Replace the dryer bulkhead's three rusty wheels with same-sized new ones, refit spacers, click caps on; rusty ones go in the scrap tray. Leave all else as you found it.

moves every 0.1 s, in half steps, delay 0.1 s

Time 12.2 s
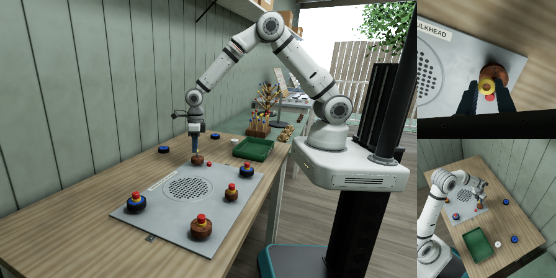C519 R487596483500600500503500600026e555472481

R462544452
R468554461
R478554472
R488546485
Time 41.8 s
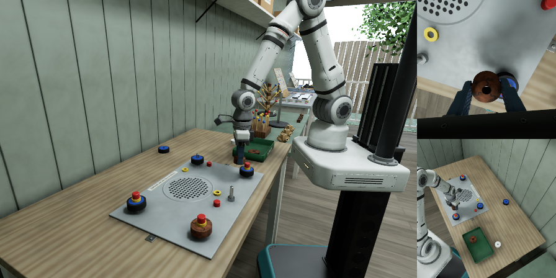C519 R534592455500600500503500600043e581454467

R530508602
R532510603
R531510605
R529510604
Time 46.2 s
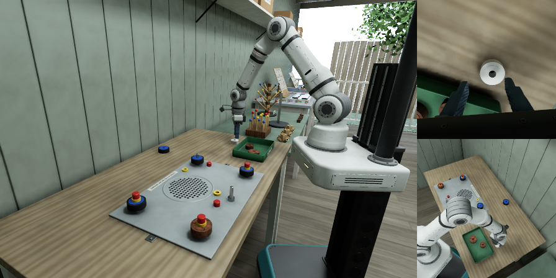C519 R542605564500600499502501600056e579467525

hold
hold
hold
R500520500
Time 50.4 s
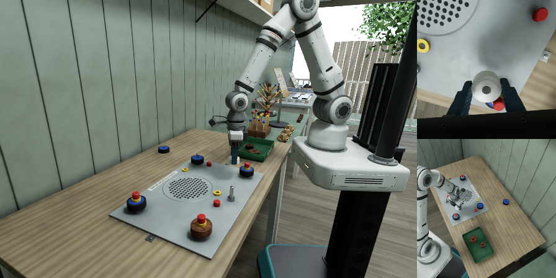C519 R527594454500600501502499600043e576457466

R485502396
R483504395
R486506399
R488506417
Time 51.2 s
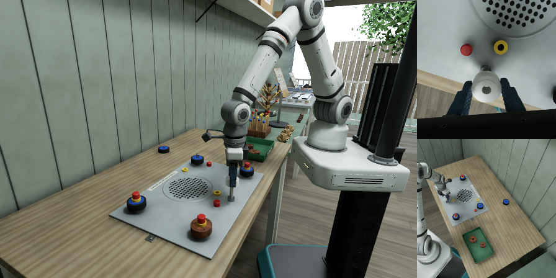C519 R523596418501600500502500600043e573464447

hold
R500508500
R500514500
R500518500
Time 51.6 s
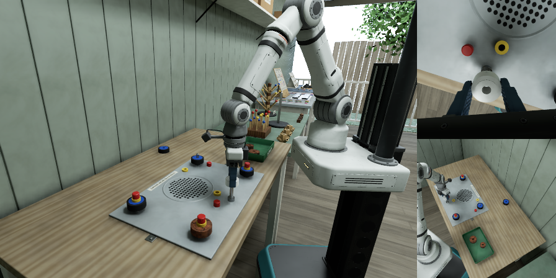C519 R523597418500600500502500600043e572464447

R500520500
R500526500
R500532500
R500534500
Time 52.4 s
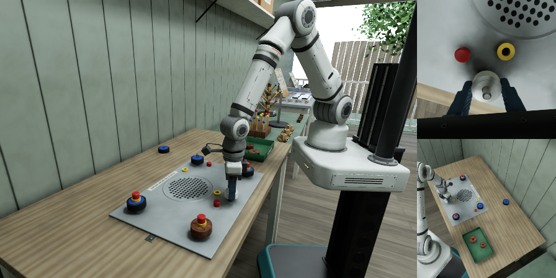C519 R523608418500600500502500600043e566470443

hold
hold
R500502500500500500510
R500500500500500500513
hold
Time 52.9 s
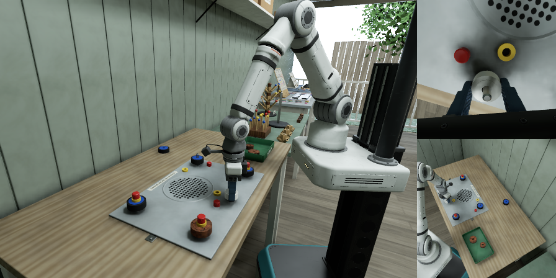C519 R523608418500600500502500600043e566471443

hold
hold
R500494500
R500476500
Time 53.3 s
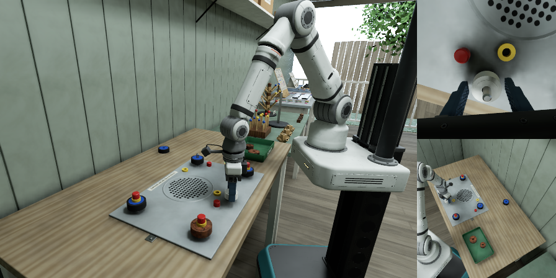C519 R523608418500600500502500600056e566471443

R499452497500500500478
R492428486
R483418468
R469434448
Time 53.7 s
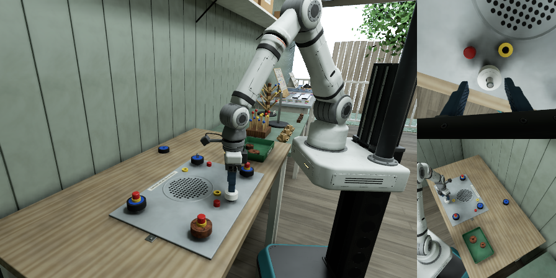C519 R521597415500600500502500600050e571466446

R460460432
R455486425
R455500425
R457508426
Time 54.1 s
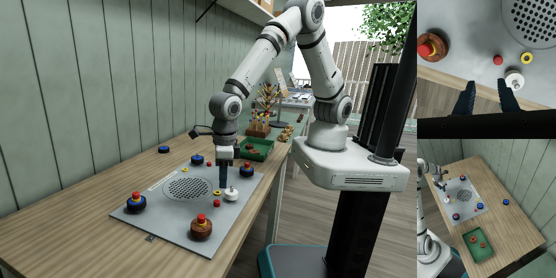C519 R513589401501600500502500600034e571467441

R457514426499500502500
R457520426
R458520428
R465518443
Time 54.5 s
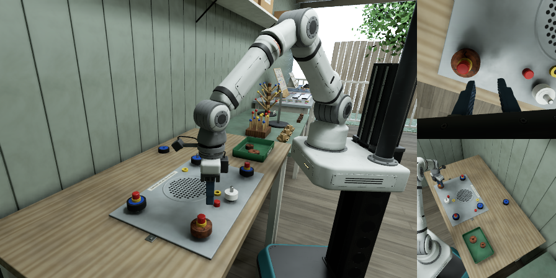C519 R504593384500600500502500600034e565478432

R474516458
R488508478
R497502493
R500498500
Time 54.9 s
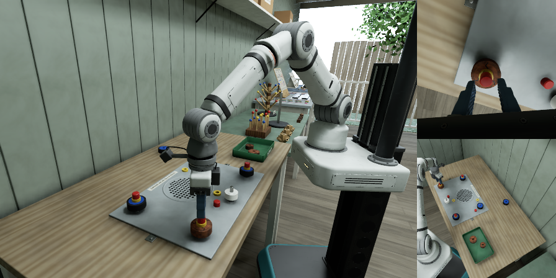C519 R499596377500600500502500600034e561487426

hold
R500504500
R500518500
R500532500
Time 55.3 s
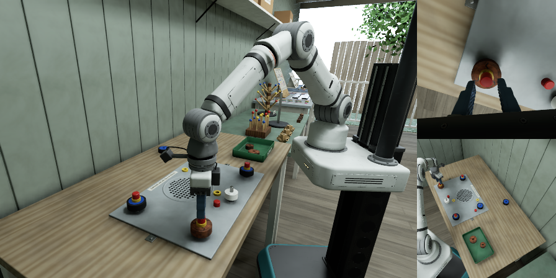C519 R499596377500600500502500600034e561487426

R500530500
R500520500
R500508500
hold
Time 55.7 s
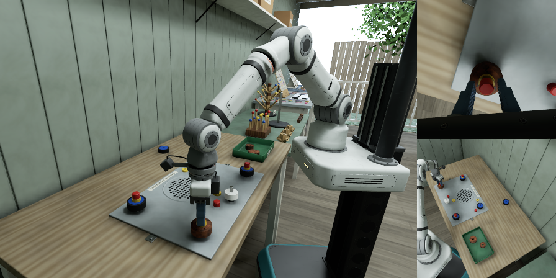C519 R499602377500600500502500600034e560490425

hold
R500500500500500500475
hold
hold
hold
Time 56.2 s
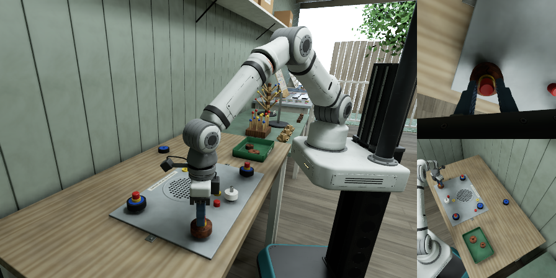C519 R499602376500600500502500600025e559490425

hold
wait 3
R500490500
R500480500
R500466500
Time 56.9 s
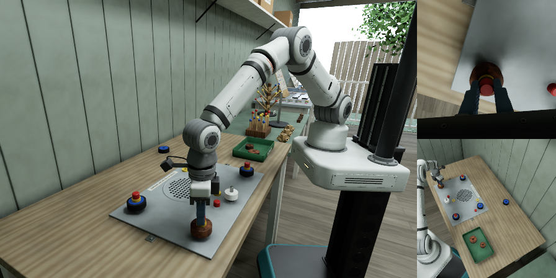C519 R499602377500600500502500600021e559490425

R500456500
R502480501
hold
hold
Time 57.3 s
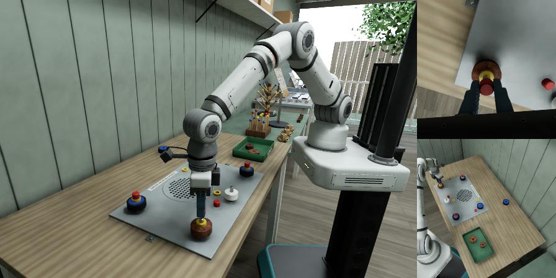C519 R499596376500600500502500600021e561487426

hold
R487492501
R472488506
R458506511
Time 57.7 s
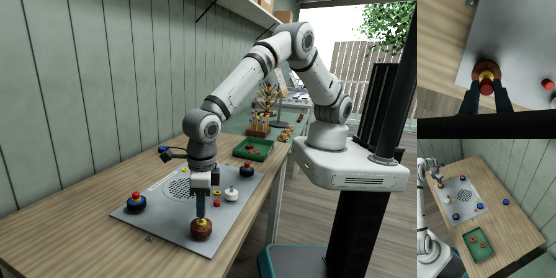C519 R498595376500600500502500600021e561488426

R448534512
R451564510
R464578508
R483566504
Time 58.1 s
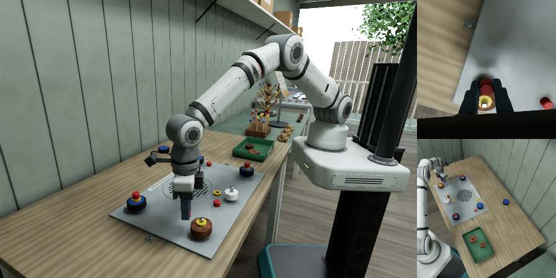C519 R488602379501600500502500600021e554497426

R494542501
R500520500
R500506500500500500513
R500502500
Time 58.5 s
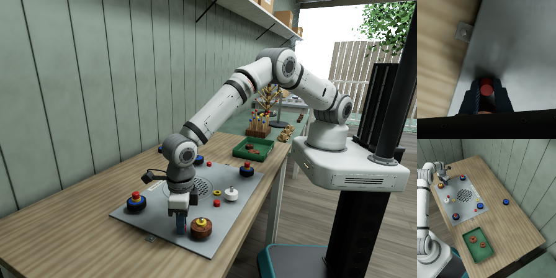C519 R486613379500600500502500600021e551504425

hold
hold
hold
hold
R502478501500500500505
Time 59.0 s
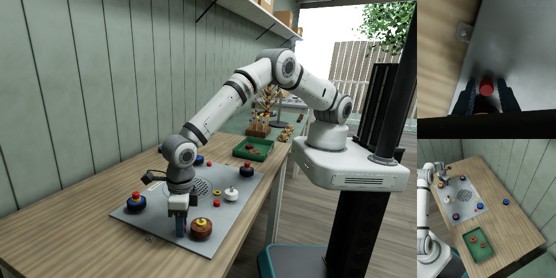C519 R486613379500600500502500600034e550504425

R503456499
R514444497
R529448495
R544458490
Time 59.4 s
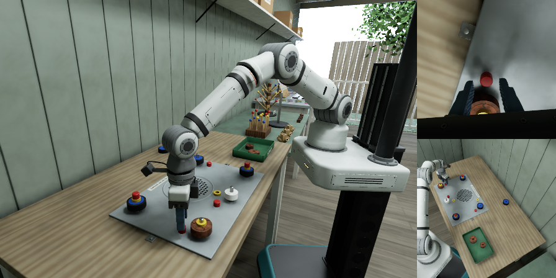C519 R487605379500600500502500600039e553499426

R553474486
R548502488
R535526494
R518528497
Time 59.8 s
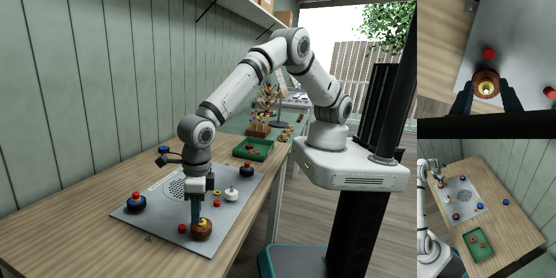C519 R497600377500600500502500600039e559491426

R506518499
hold
hold
R500498500500500500474
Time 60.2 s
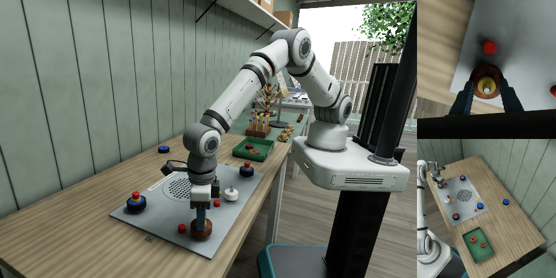C519 R499605376500600500502500600039e559492424

hold
hold
hold
hold
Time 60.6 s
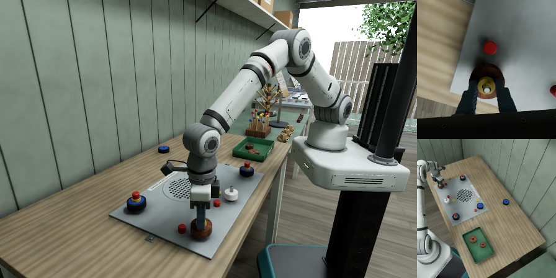C519 R499604376500600500502500600026e559492424

hold
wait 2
R500476500
R501456503
R510454511
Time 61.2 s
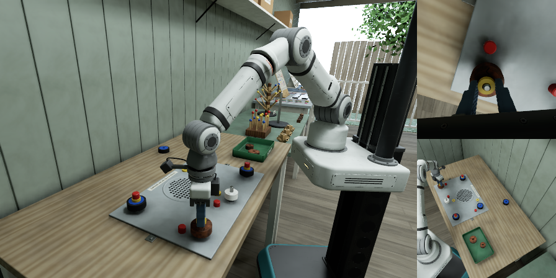C519 R499601376500600500502500600026e559491425

R518470523
R527490536
R533506545
R538526548
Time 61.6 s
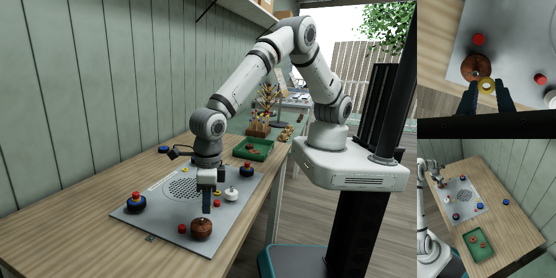C519 R504596382500600500502500600026e563483429

R538544548
R532554539
R522556528
R512548515
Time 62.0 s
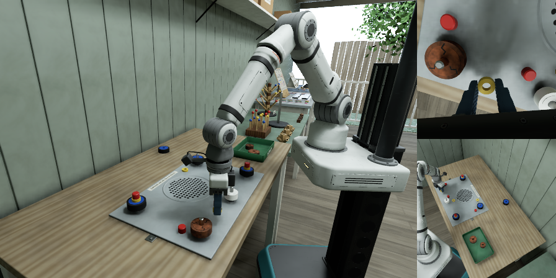C519 R511606392500600500502500600026e564480431

R502538504
R500522500
R500508500500500500513
R500500500
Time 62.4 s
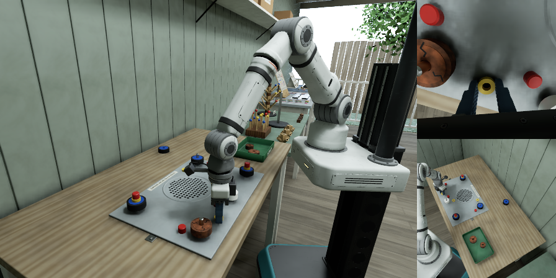C519 R512613393500600500502500600026e561484430

hold
hold
hold
hold
R500474500500500500531
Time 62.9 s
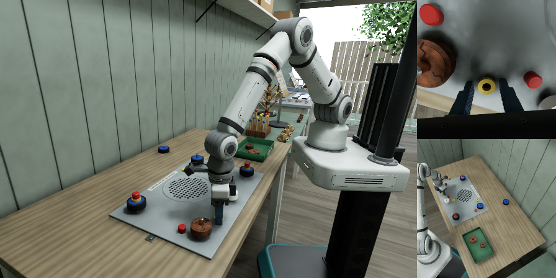C519 R512613393500600500502500600039e561484430

R499448497
R491430485
R475430468
R458450447
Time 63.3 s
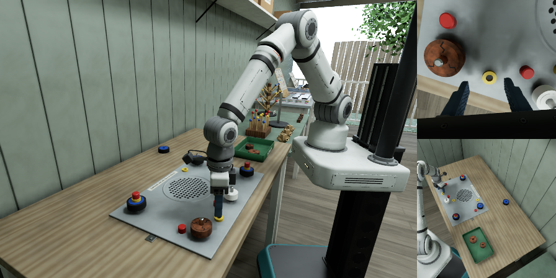C519 R510601390500600500502500600058e564479432

R451474436
R456508442
R467534458
R482548479
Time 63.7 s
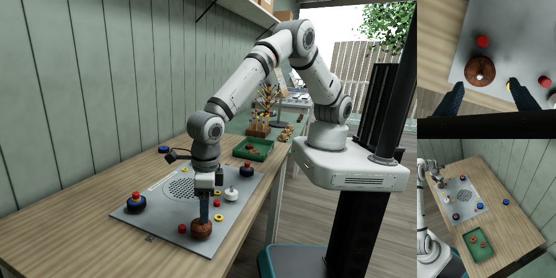C519 R501599378501600500502500600070e562486427

R493552493499500502500
R498540499
R500522500
R502508501
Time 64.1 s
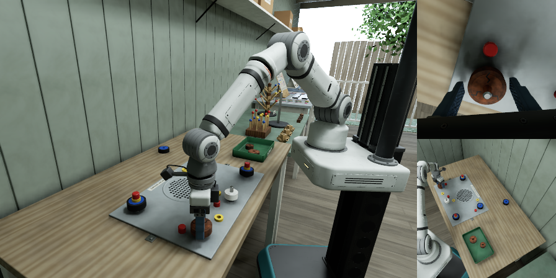C519 R499608376500600500502500600070e558494424

R502502501
hold
R500500500500500500474
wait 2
R500498500
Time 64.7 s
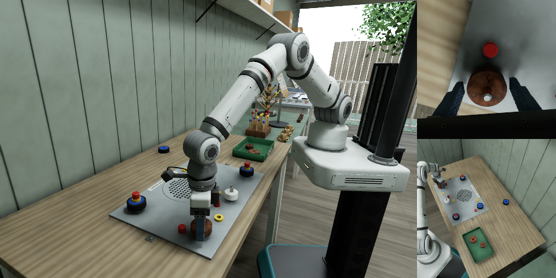C519 R499609376500600500502500600069e558494423

hold
hold
hold
hold
R500478500
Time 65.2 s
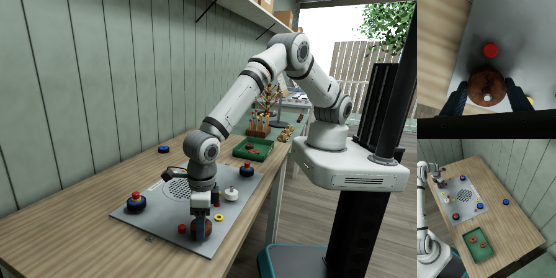C519 R499609376500600500502500600057e558494423

R500454500
R502442501
R502444504
R508456521
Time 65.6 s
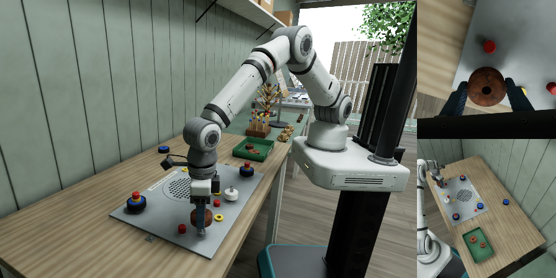C519 R499599377500600500502500600057e560490425

R514466545
R522476573
R528484591
R533490598
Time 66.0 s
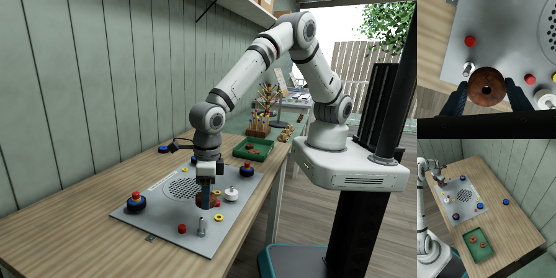C519 R503593388500600500502500600057e563480432

R535492598
R535496598
R535498598
R535500598
